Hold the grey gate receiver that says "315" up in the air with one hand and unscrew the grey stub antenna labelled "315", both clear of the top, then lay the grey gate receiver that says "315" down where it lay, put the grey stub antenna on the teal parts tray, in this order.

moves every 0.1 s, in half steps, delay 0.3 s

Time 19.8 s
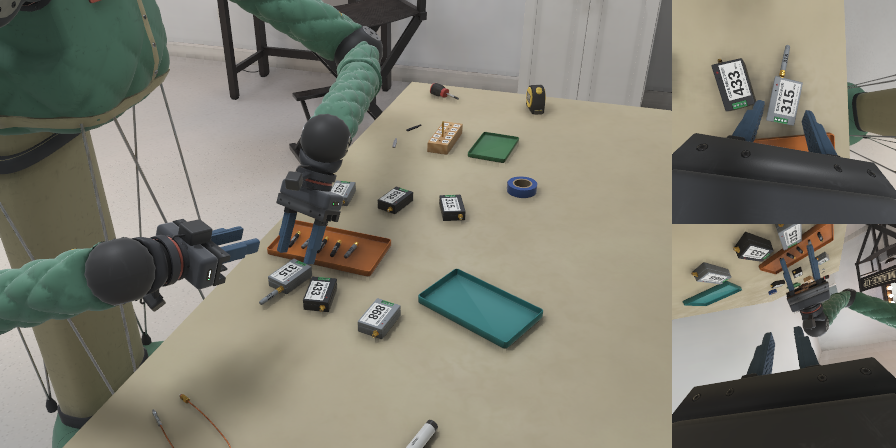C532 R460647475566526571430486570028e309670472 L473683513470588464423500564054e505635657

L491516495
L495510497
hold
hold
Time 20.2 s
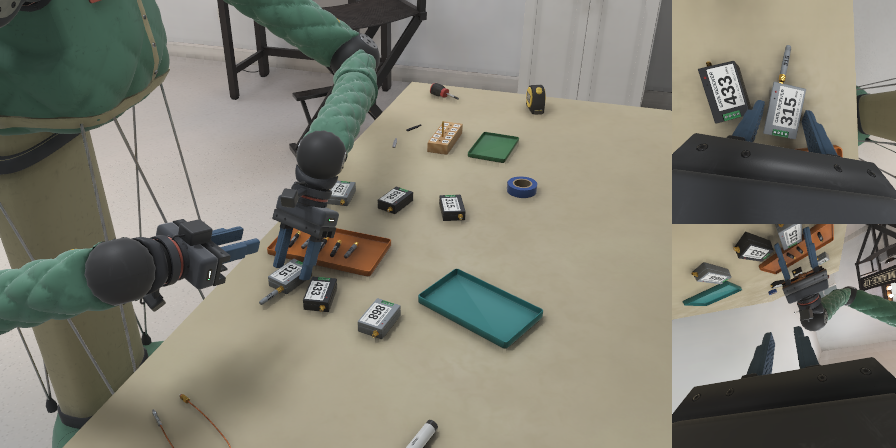C532 R460647475566526571430486570028e309670472 L471689510470588464423500564054e503639655

L499496502500500500460
L499496502500500500460
L499496502500500500460
L498498503500500500460
L498498503500500500490
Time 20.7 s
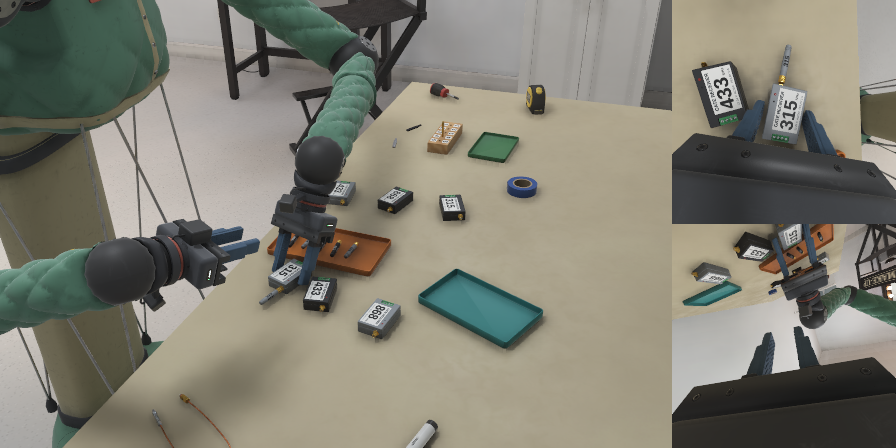C532 R460647475566526571430486570028e309670472 L470691510470588464423500564054e503639654

L499498502498500499490
L499498502500500500490
hold
hold
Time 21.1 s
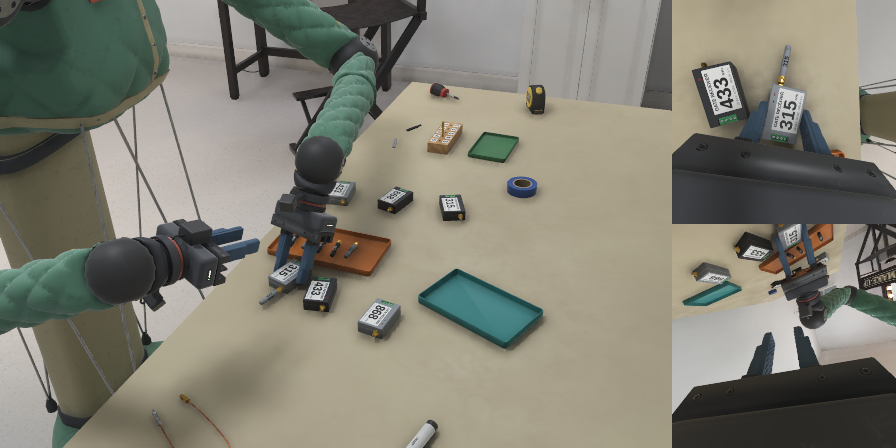C532 R460647475566526571430486570028e309670472 L470690510470588464423500564044e503639654

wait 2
R499498502504502505500 L499480502
R499498502508504510500 L499458502497500501500
R498496503510504511500 L508430498491500499500
R498496503510504511500 L516412493485500498500
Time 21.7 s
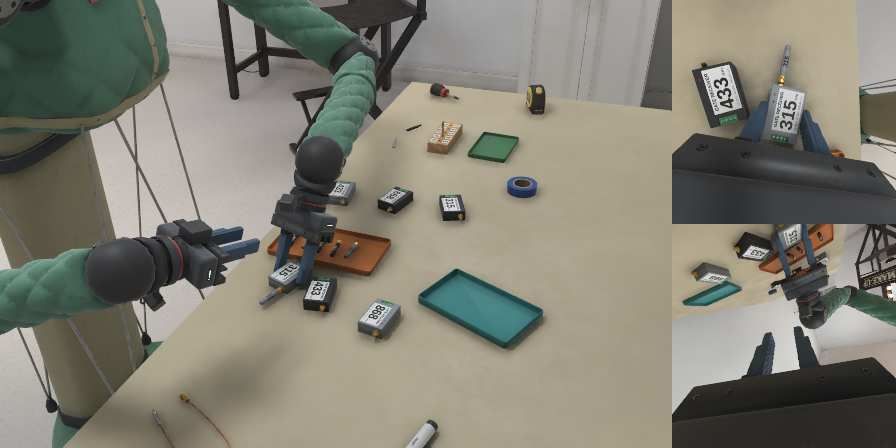C532 R460647475566526571430486570028e309670472 L470690510470588464423500564044e503639654

R498496503510504511500 L528406484476502497500
R499498502510504511500 L535412481469504498500
R499498502510504511500 L540424480466502498500
R498498503509504512500 L536434482466502498500
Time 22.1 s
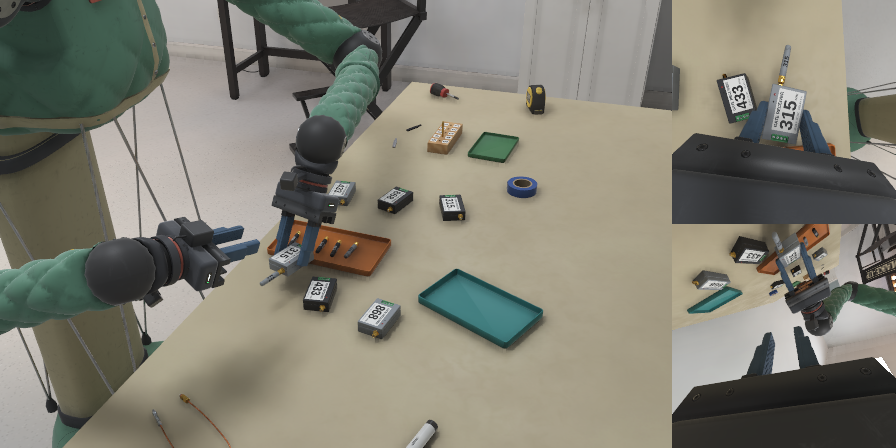C532 R460646475566526571434476571028e309670471 L472678509471587459423504563044e505636656

R498496503509504512500 L529452487473502498500
R499496502510504511500 L520466491482500499500
L508480495491500499500
L501492498496500500500
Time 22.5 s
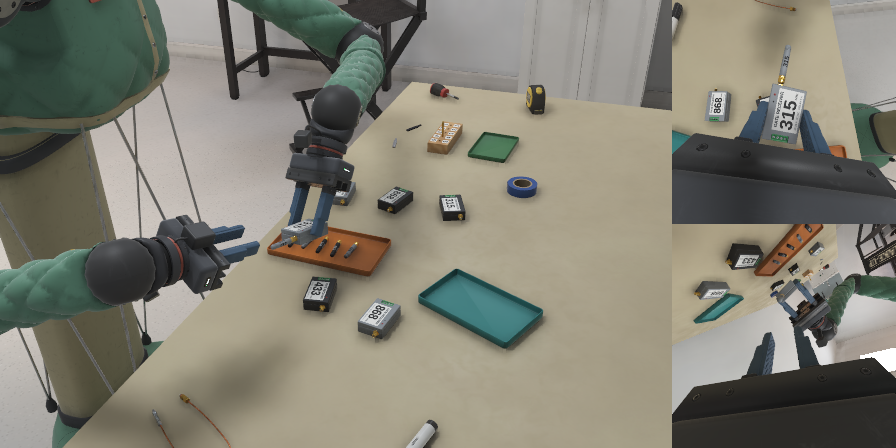C532 R460647475566526571438465571028e308669470 L480662504471576441424519563044e506634661

R498498503500500500500 L499498502
hold
hold
R499496502
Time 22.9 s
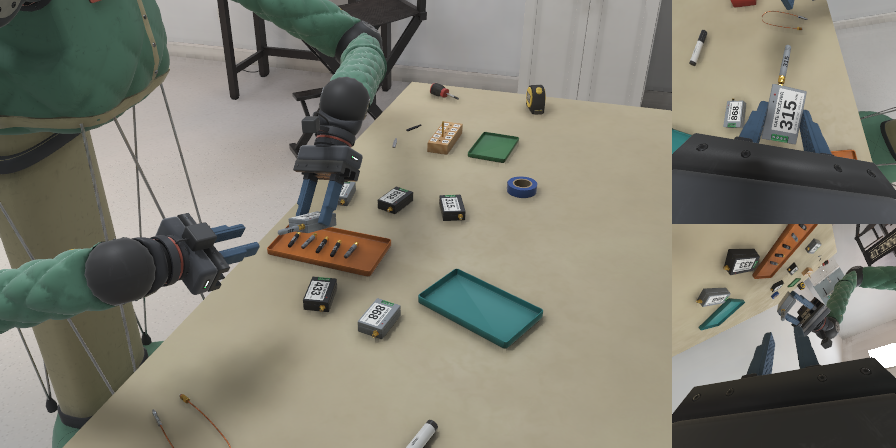C532 R460647475566526571441459570028e308669470 L482658502471571435425525561044e505634663

R503498507502500501500
R511502513506502506500e520510502
R522508525510504511500
R532512536514506515500
R539514544516508519500
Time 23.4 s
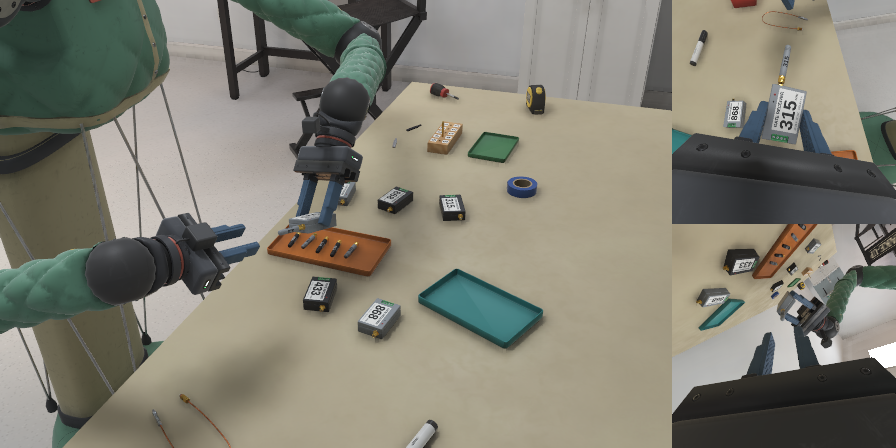C532 R461647476566526571441458570028e308669470 L482658503471570435425525561044e505634663

R541514548518508520500
R539514544517508518500e541520513
R531510537512506514500e538520514
R524506531510504511500
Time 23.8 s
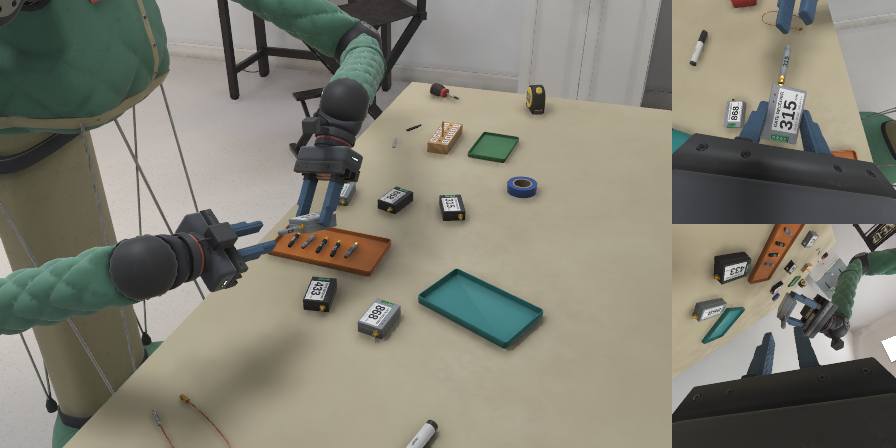C532 R467650482566526571449446567028e313672471 L482658503471570435425525561044e505634663

R518506525508504510500
R513504517506502506500
hold
hold
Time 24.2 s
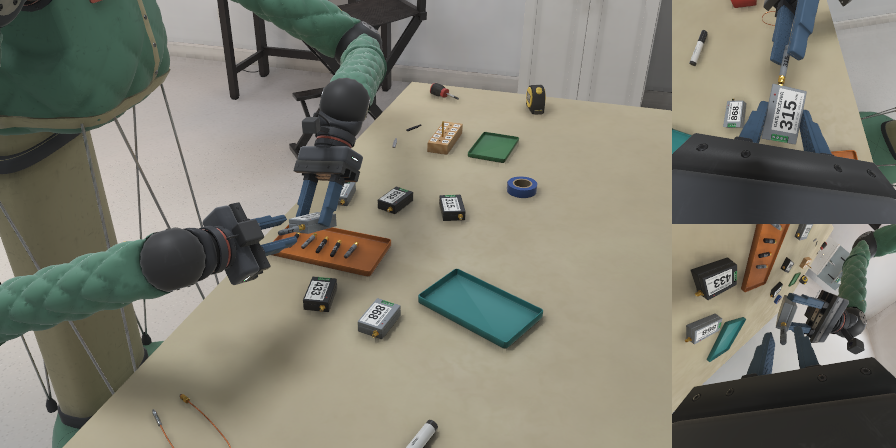C532 R474652490566526571459434563028e320675474 L482658503471570435425525561044e505634663

hold
R498496503500500500472
hold
hold
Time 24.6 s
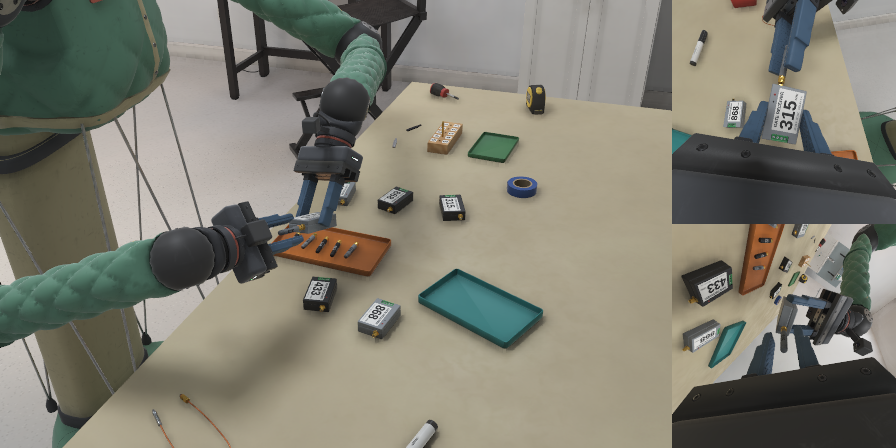C532 R476653492566526571461431561028e321676475 L482658503471570435425525561044e505634663

hold
hold
hold
hold
hold
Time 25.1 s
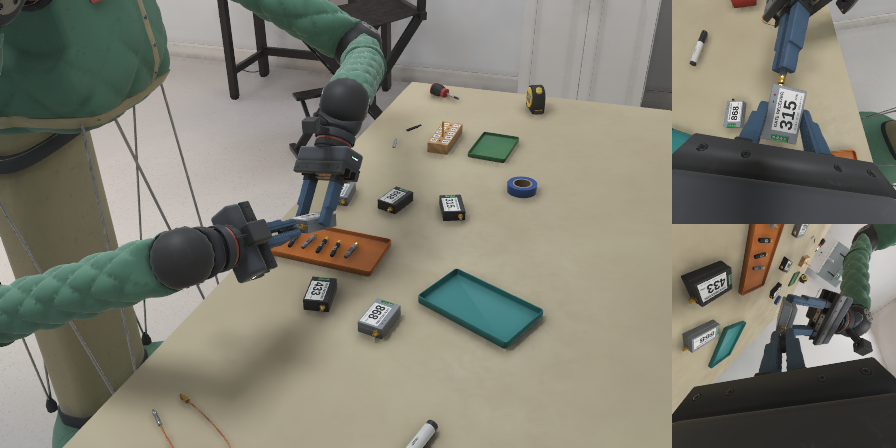C532 R476653492566526571461431561008e321676475 L482658503471570435425525561044e505634663

R499498502470488468500 L499496502502500504500
R499498502440476433500 L498496503506502506500
R497498501426470418500e506498494 L498494503506504506500
R497496501425470420500 L498494503505502508500
R497496501423472419500 L498494503507502509500
R497498501424470417500e506500494 L498496503507504509500
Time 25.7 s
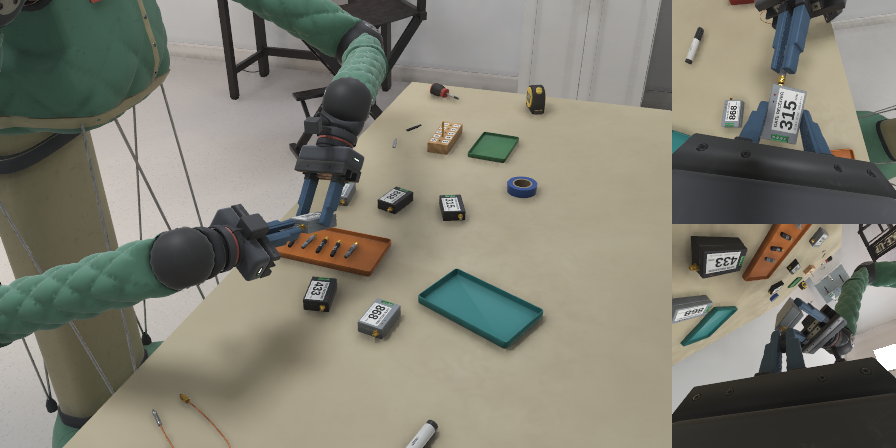C532 R476653492566525571438465570008e321676474 L482658503469572437425521562044e506633662

R497498501426470418500 L498496503506504506500
R499498502425470420500 L500496504505502508500
R499496502424470417500e507500492 L500494504507502509500
R497496501426470418500 L498494503507504509500
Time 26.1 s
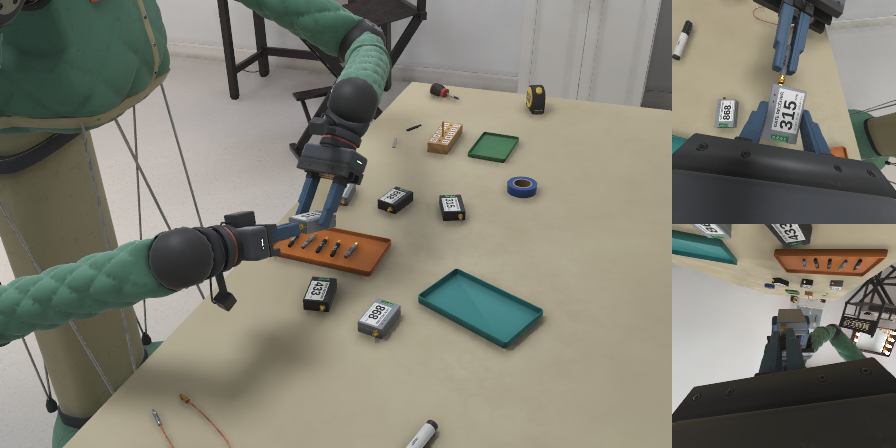C532 R476653492566526571427543552008e320675473 L482658503463573442425514565044e507632660

R498496499426472418500 L498496503506504506500
R498498499426472418500e507500497 L498496503506502506500
R497496501424470417500 L497496505508502507500
R497496501424470417500e508502498 L500496504507504509500
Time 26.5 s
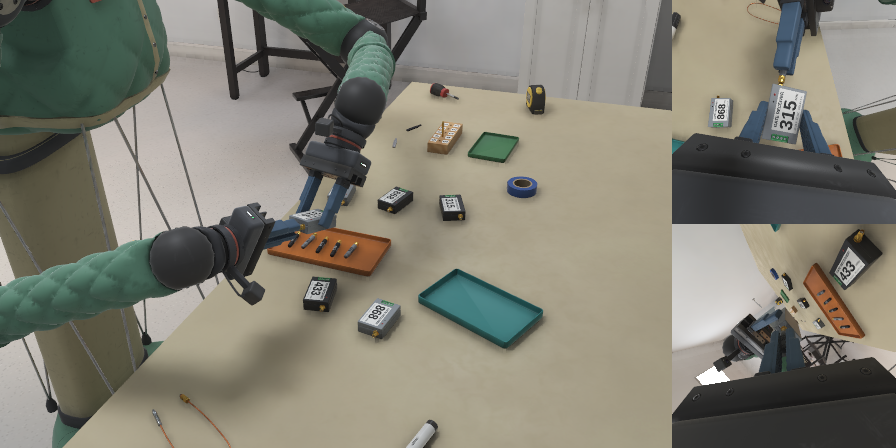C532 R476653492565526571463593500008e320674472 L482657503458573446426507567044e508631658

R498496499426472418500 L500496504507504509500
R498496499424470417500 L500496504508502507500
R497496501426470418500e508500495 L500496504506502506500
R497496501426470418500 L500496504506502506500
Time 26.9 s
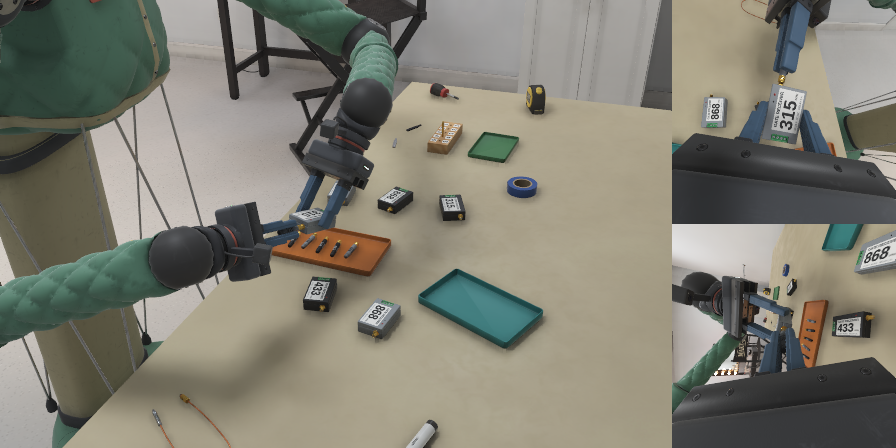C532 R476653492566526571525581447008e320674471 L482657503453573450427500568044e509630656

R497496501426470418500 L500496504508502507500
R497496501426470418500e507502500 L500496504508502507500
R497496501426470418500 L500498504508504507500
R497496501425470415500 L500498504507502509500
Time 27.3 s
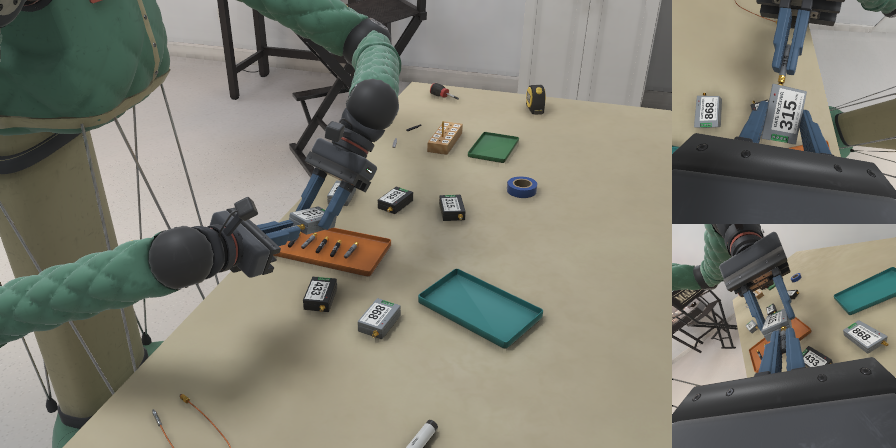C532 R476653492566526571569515430008e320674470 L482657503449573455428493569044e510629653

R497496501426470418500e507502497 L500498504505502508500
R497496501426470418500 L501496505506502506500
R497496501424470417500 L501496505508502507500
R497496498427470419500e508500498 L501496503508502507500
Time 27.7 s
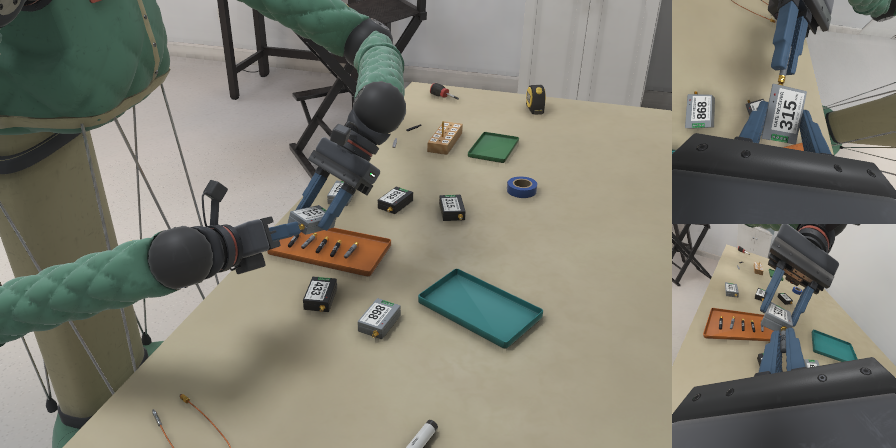C532 R476653492566526570568440459008e319673470 L482657503444572459430485570044e511629651

R497496498426470418500 L501496503508502507500
R496496500430472423500 L501496505506502506500
R496496500456482453500 L501496505502502504500
R497496501483494482500
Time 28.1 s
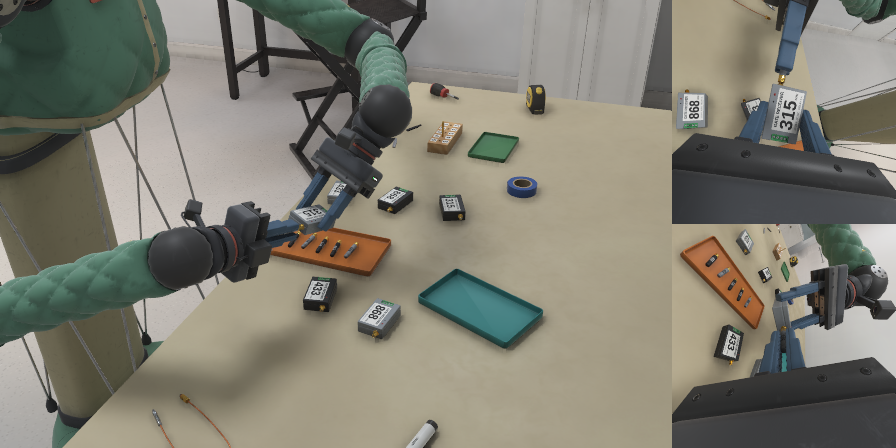C532 R476653491566526571521404515008e319673470 L482656503440571464432478571044e511629648

hold
R496496500500500500500
hold
R498498499502500501512
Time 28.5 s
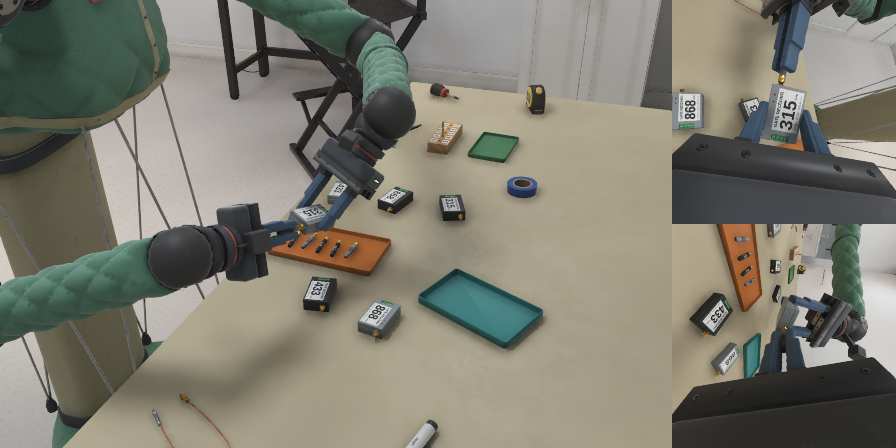C532 R476653491566526570491410542008e319673469 L482656503437570466434475571044e512628647

Re510506503
hold
R496496502500500500500 L500498504500500500500
R498496503504502505500
R498496503529512534500 L499498502498498496500
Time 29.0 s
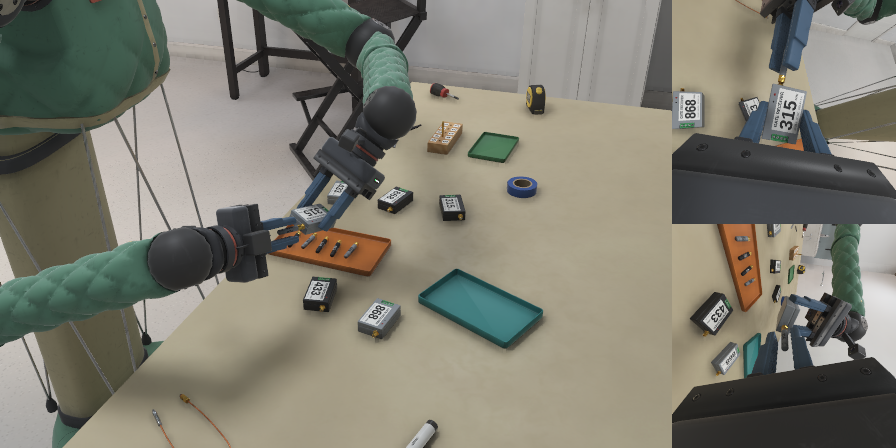C532 R476653491566526571491409542020e319673469 L482656503438570466434475571044e512628647

R498498503558522563500 L497498501494498494500
R499498502574530579500e511504502 L499498502492498493500
R501498503574530582500 L498498503492498493500
R500496504576530583500e512504503 L498496503493496491500
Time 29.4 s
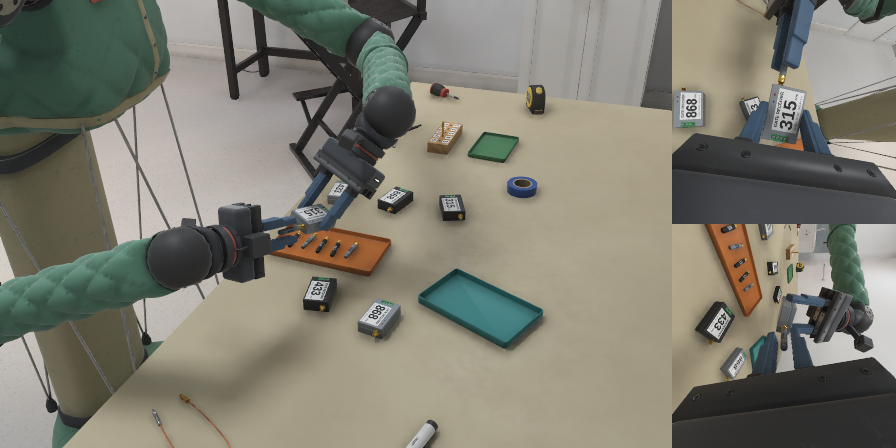C532 R476653491566526571508404528020e319673469 L483656503439571465433477571044e512628648

R498498503574530579500 L499496502493496491500
R498498503574530582500 L499498502492498493500
R499496502573530581500e512504500 L499498502492498493500
R501496503574530582500 L499498502492498493500
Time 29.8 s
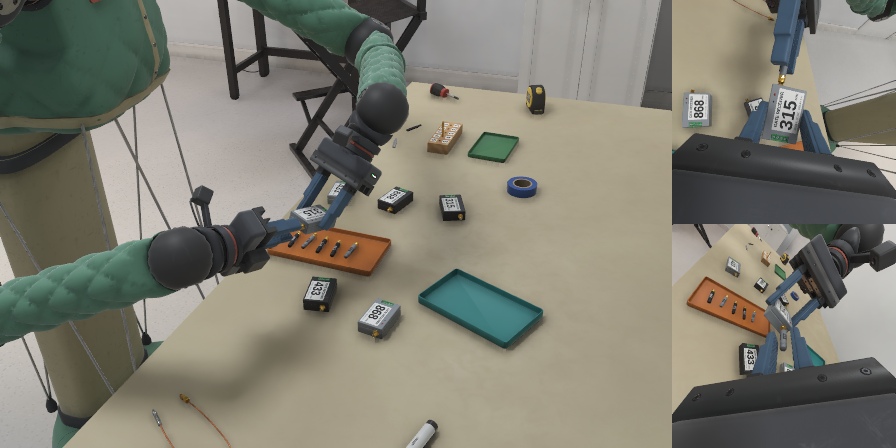C532 R476653491566526571561427470020e319673470 L482656503444572460430484570044e511629650

R500498504577530581500 L499498502492498493500
R499498502575530580500e509504501 L498498503492496493500
R499498502573530581500 L496498502493496491500
R498496503574530582500e512504500 L496498502493498491500
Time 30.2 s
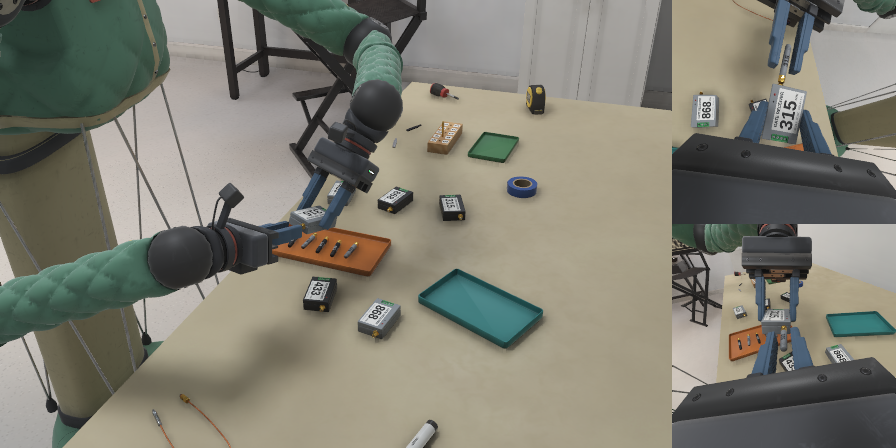C532 R476653491566526571574497432020e320673470 L483657503448573456429491570044e510629652

R498496503574530582500 L499498502494498494500
R501498503573530581500e510506503 L499498502494498494500
R501498503574530582500 L499498502492496493500
R498498503574530579500 L499498502492496493500
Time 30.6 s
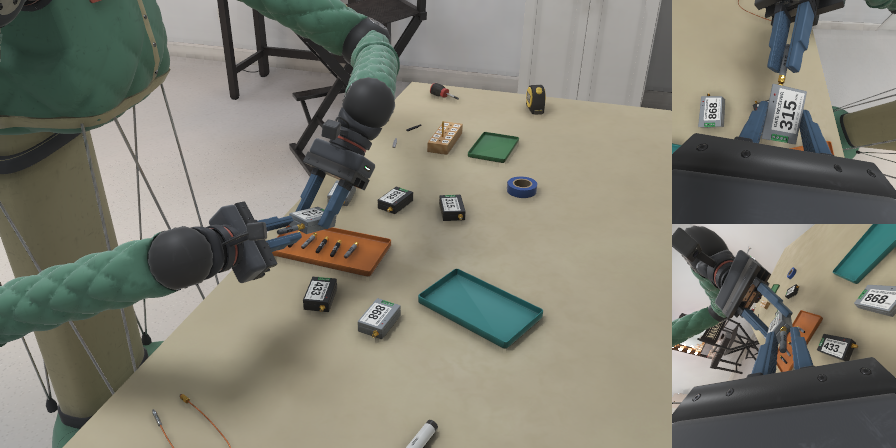C532 R476653491566526571538570439020e320674471 L482657503453573451427499569044e510630655

R498498503574530579500e509504501 L501498503492498493500
R499496502576530583500 L499496502493498491500
R501496503576530583500e513504501 L496498502493498491500
R499498502574530582500 L497498501492498493500
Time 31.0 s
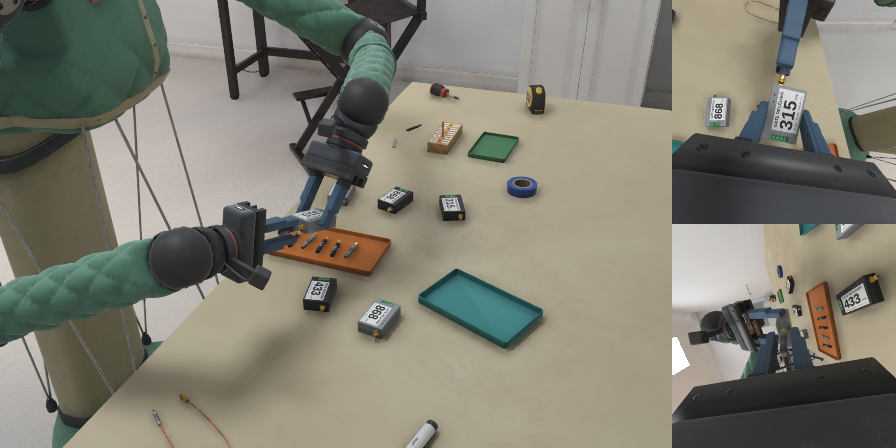C532 R476653492566526571478596485020e320674471 L482657503457573447426505567044e509631657

R498498503576530583500e511506504 L499500502492496493500
R498498503574530582500 L500498504492496493500e499498509
R501496503573530581500 L498498503492498493500
R501496503574528579500 L499496502493498491500
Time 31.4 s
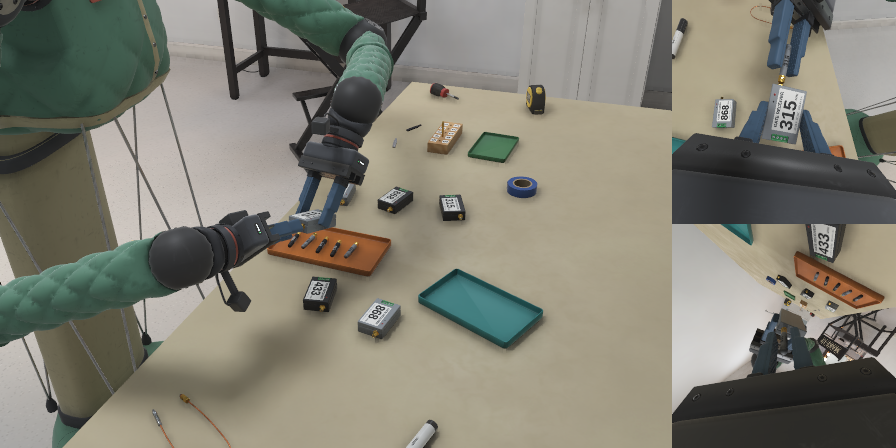C532 R476653492566526571431559543020e320675472 L482657503462572442425513565044e508631659

R499498502575530580500e513506506 L499498502493498491500
R498498503576530583500 L499498502492498493500
R498498503570528577500 L499498502494498494500
R500498504542516546500 L499496502496498495500
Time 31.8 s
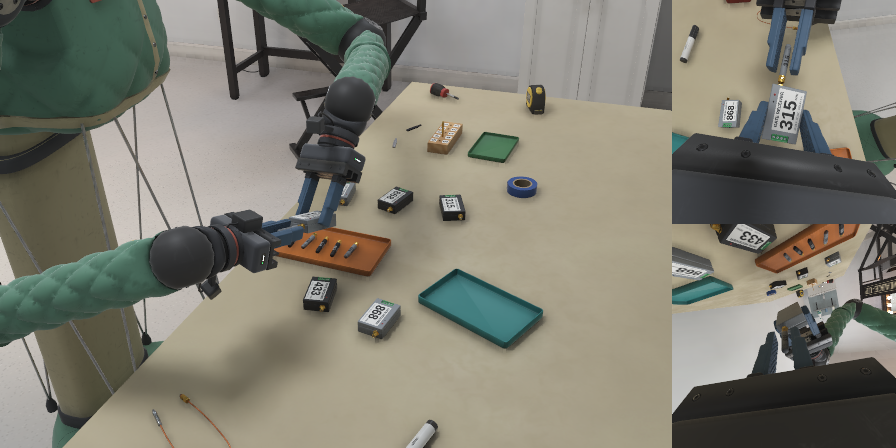C532 R476653492566526571431483570020e321675473 L482658503468572438425520563044e507631661

R499498502517506518500
hold
R498496503500500500480
hold
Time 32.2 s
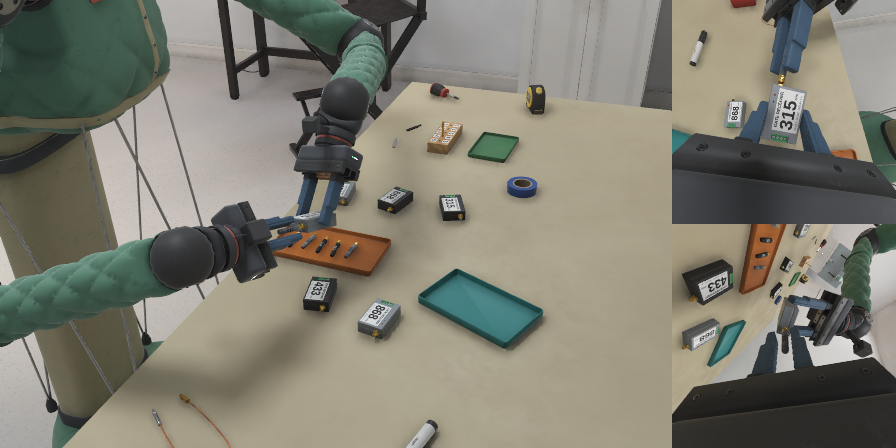C532 R476653492566526571461431561020e321676474 L482658503471570435425525561044e506632663

hold
R499498502
hold
hold
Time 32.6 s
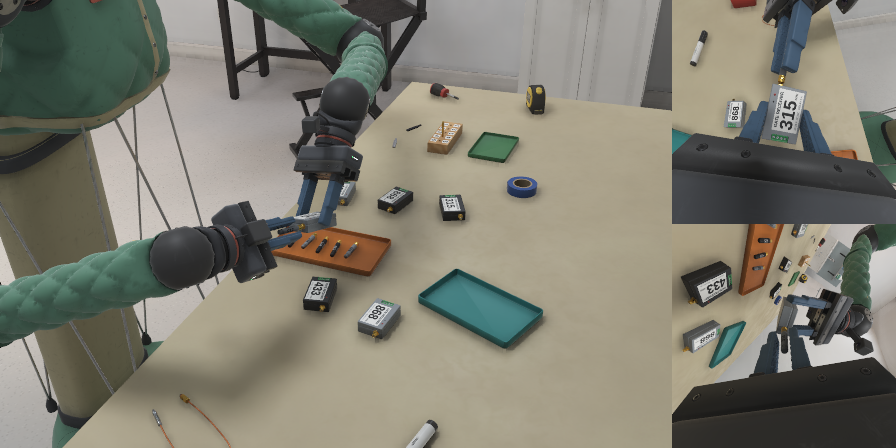C532 R476653492566526571461431561008e321676474 L483658503471571435425525561044e506633663

R499498502494498494500
R499496502468488467500e509502501 L498496503502502504500
R499496502442478437500 L498496503505502508500
R497496501428472422500 L498496503505502508500
R497498501425470420500e507500492 L496496502506502506500
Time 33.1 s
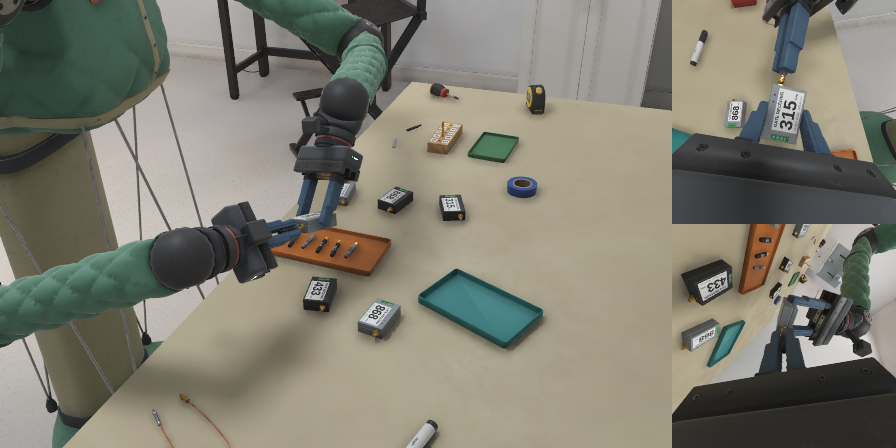C532 R476653492566526571458435563007e321676474 L483658503471571435425525561044e506633663

R497496501424470417500 L498494503508504507500
R499496502427472419500 L498494503508504507500
R499498502424470417500 L498496503507502509500
R497498501423470419500e507500492 L498496503505502508500
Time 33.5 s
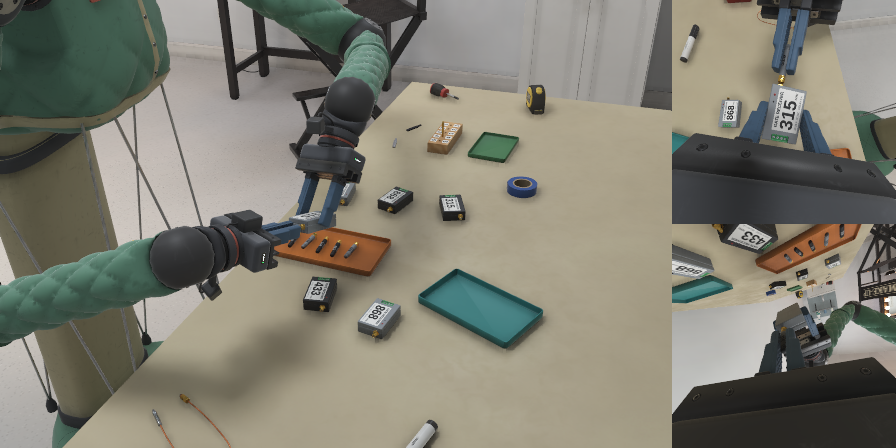C532 R476653492566526571426505567007e321675473 L482658503466572439425518563044e507631661

R497496501426470418500 L500496504506504506500
R497496501424470417500 L500496504506504506500
R497498501426472418500e508500495 L500496504507502509500
R497498501424470417500 L500496504507502509500
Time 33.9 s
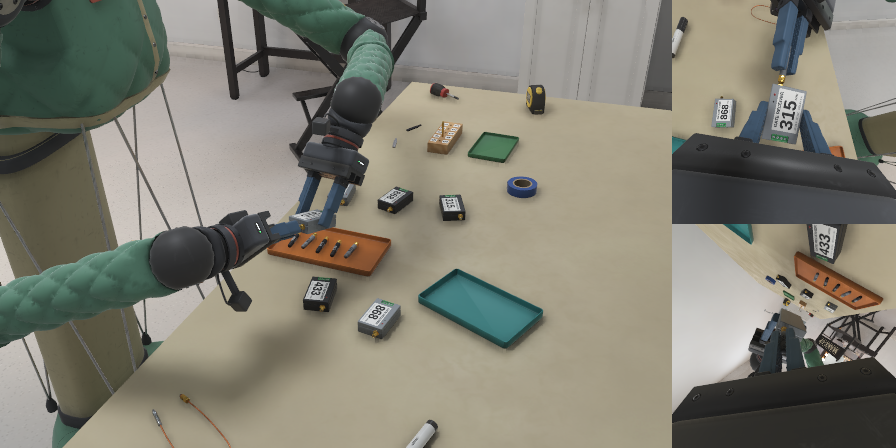C532 R476653492566526571440575528007e320675472 L482657503461573443425511565044e508630659

R497496501426470421500e509500496 L500494504508502507500
R498496499426470418500 L500494504506502506500
R498498499426470418500 L500496504506504506500
R497498501425472420500 L500496504508504507500
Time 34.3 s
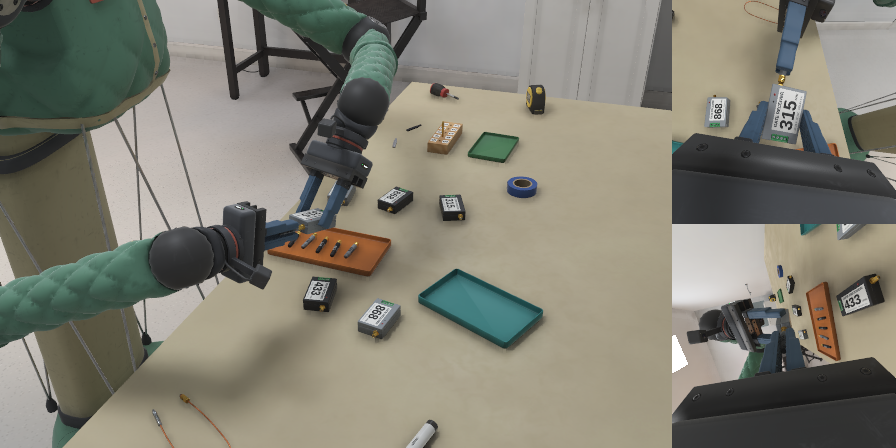C532 R476653492566526571494595470007e320674471 L482657503456573448426503567044e510630657

R496496500424472417500e507502497 L498496503507504509500
R496496500426470418500 L500496504505502508500
R497496501425470420500 L500496504506502506500
R498496499425470420500e509500496 L501494505508502507500
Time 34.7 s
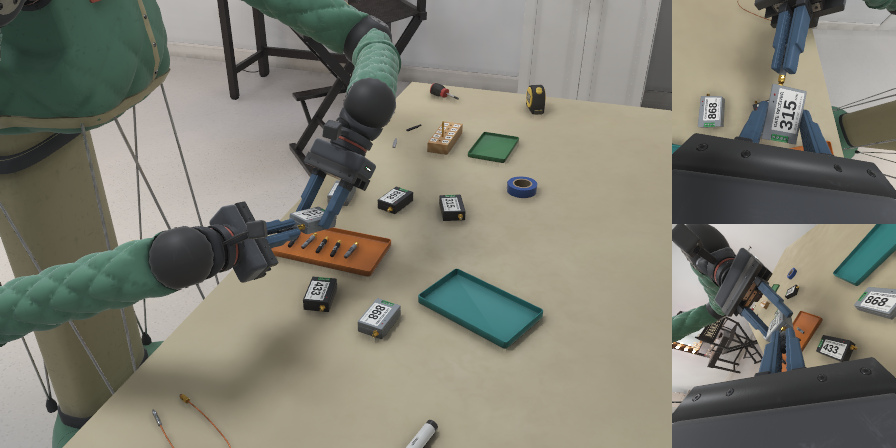C532 R476653492566526570552552432007e320674470 L482657503451573453428496569044e511628654

R498498499424470417500 L500496504508502507500
R498498499427470419500 L500496504508502507500
R496496500424470417500e506500494 L500496504508504507500
R496496500424470417500 L500496504508504507500
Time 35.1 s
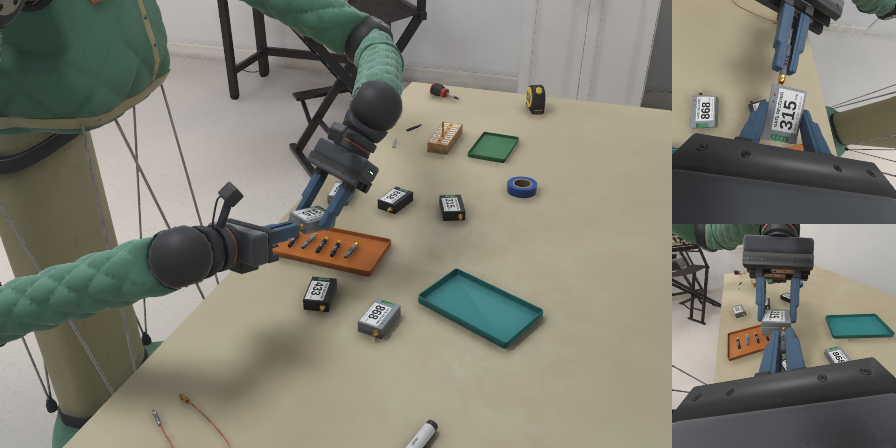C532 R476653492566526571575476439007e320674470 L482657503446573457429489570044e511628652

R497496501424470417500 L501496505506504506500
R498496499425470420500e508500498 L501496505506502506500
R497496498424470417500 L501496505508502507500
R496498500430472423500 L500496504508502507500
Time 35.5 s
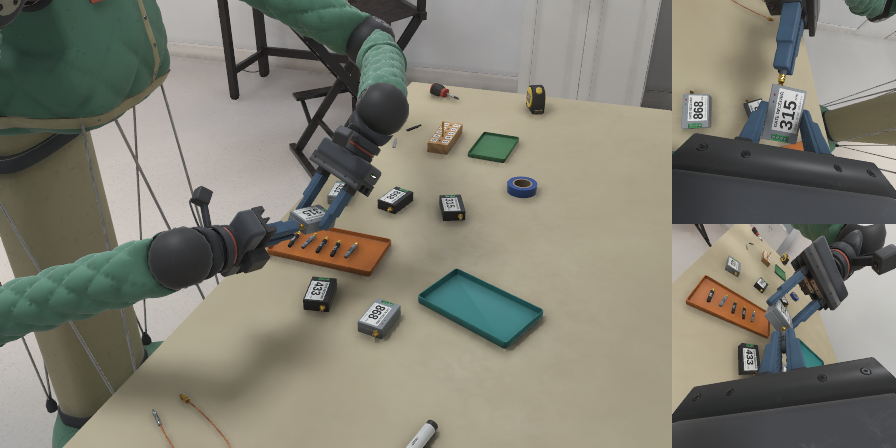C532 R476653492566526571549414485007e319673470 L482656503442572462431482571044e512628650

R497498498454482452500 L500498504504502505500
R497496498483494482500
hold
R497496501
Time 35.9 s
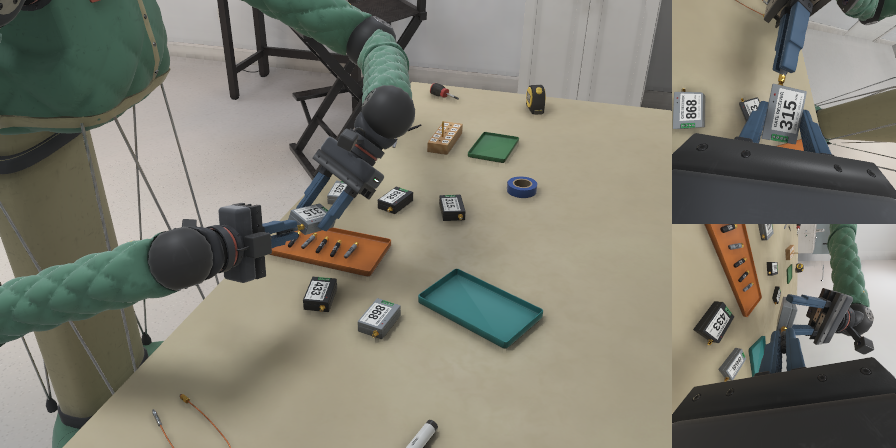C532 R476653492566526571494408539008e319673470 L482656503438571466434475571044e512627647

R497496501500500500512
hold
L501498505
hold
R498498503506502506500
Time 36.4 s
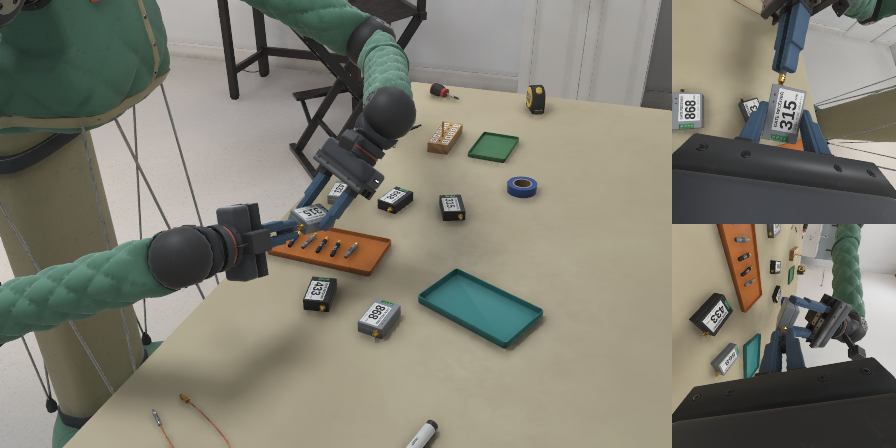C532 R476653492566526571491410542008e319673469 L482656503437570466434475571044e512627647

R498498503532512533500e510506503 L498498503498498496500
R499498502558524563500 L498498503494498494500
R501496503571530580500e512504500 L498498503492498493500
R500496504574530582500 L497496501492498493500
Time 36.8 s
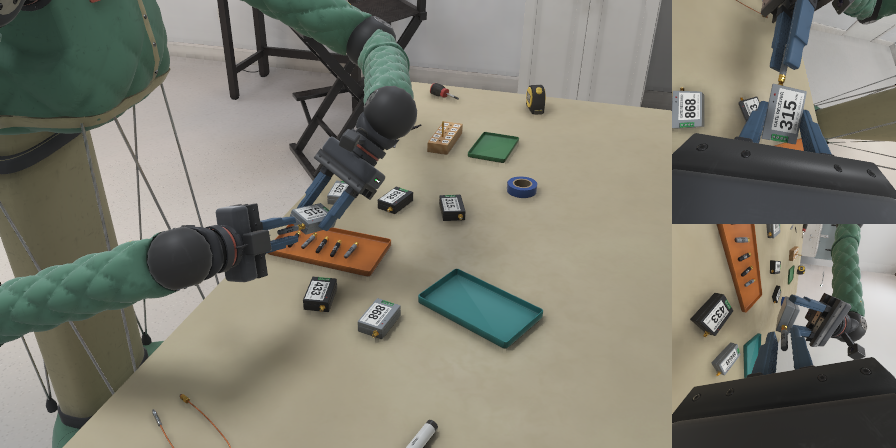C532 R476653491566526571492409540020e319673469 L483656503437570466434475571044e512627647

R498498503574530582500 L497498501493498491500
R499498502576530583500e510504499 L499498502493496491500
R499496502574530582500 L499498502492496493500
R500498504574530579500 L498498503492498493500
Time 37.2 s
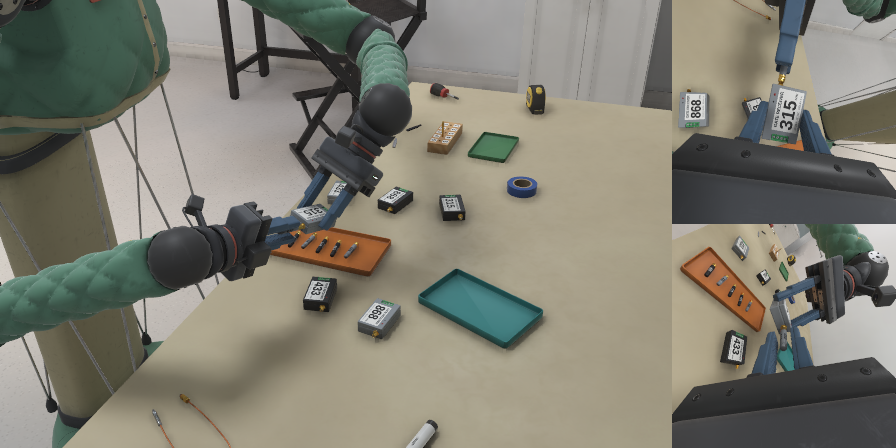C532 R476653491566526571544410492020e319673470 L482656503441571462432481571044e512627650

R500498504575530580500e510504503 L498498503492498493500
R499498502574530579500 L499498502492496493500
R499496502576530583500e511506502 L499498502492496493500
R498496503574530582500 L499496502493498491500
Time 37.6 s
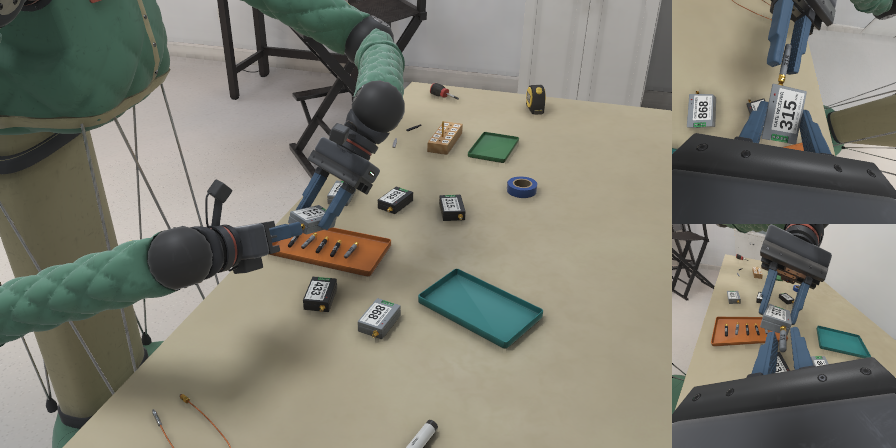C532 R476653491566526571575468442020e319673470 L482657503446573458430489570044e511628652

R500498504574530582500e511506502 L499498502493498491500
R499498502574530582500 L499498502492498493500
R499498502576530583500e512504503 L498498503492498493500
R499496502574530582500 L498498503493496491500
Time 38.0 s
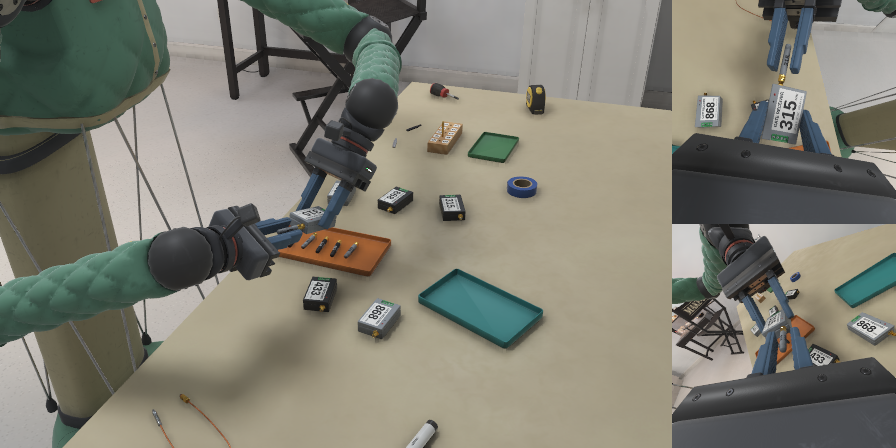C532 R476653491566526571556545431020e320674471 L482657503451573453428496569044e511629654

R500496504574530582500 L499498502494496494500
R500498504574530582500e511504502 L499498502494498494500
R499498502573530581500 L499498502492498493500
R499498502574530582500 L499498502493498491500
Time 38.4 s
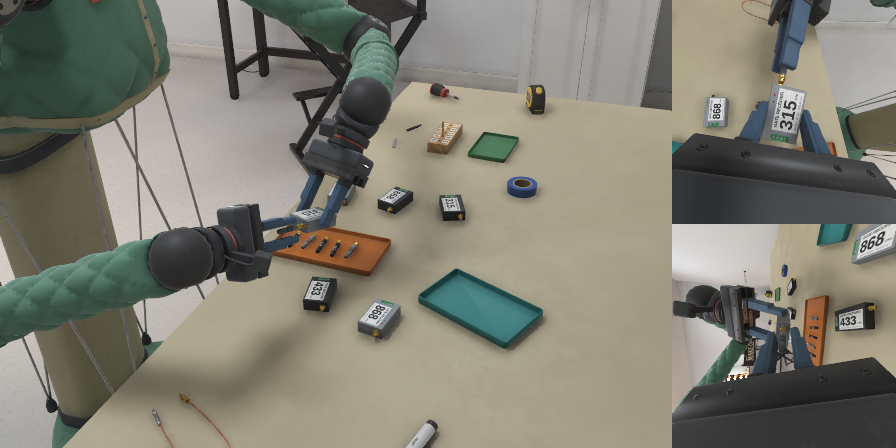C532 R476653491566526571500594465020e320674471 L482657503456573448426503568044e510629657

R499496502576530583500e511506504 L499498502493496491500
R498498503576530583500 L499496502492496493500
R500498504574530582500 L498498503492498493500
R500498504574530582500 L498498503492498493500
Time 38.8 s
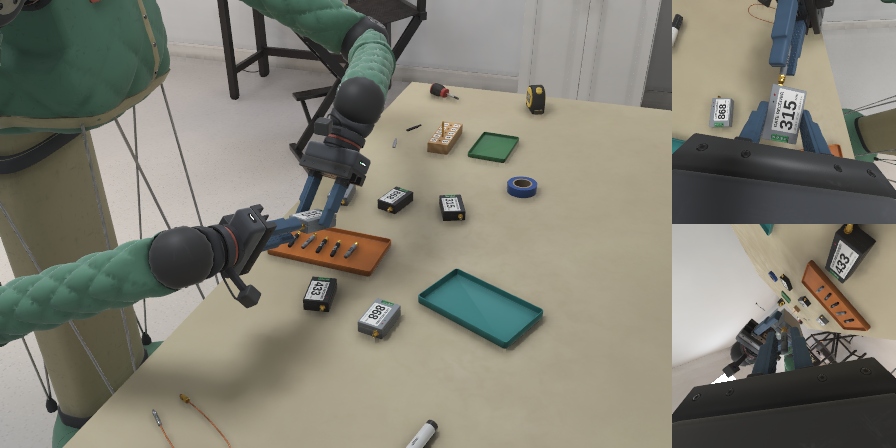C532 R476653492566526571444580522020e320674471 L482657503460573444425510566044e509630659

R499496502574530582500e511506504 L499498502492498493500
R499496502574530579500 L499498502492498493500
R501496503574530579500 L499498502493498491500
R500498504570528577500 L497498501493496491500
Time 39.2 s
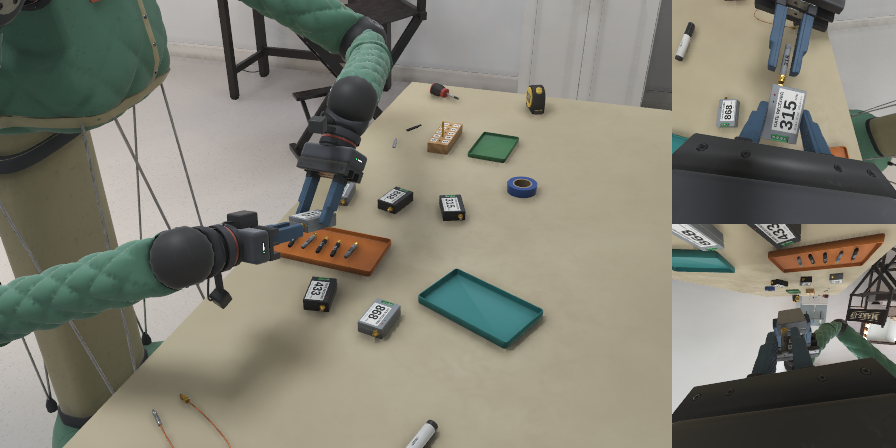C532 R476653492566526571425513565020e320675472 L482657503465572440425517564044e508631661

R498498503545518550500e511506502 L497496501
hold
R499498502503500502500
R499498502500500500480
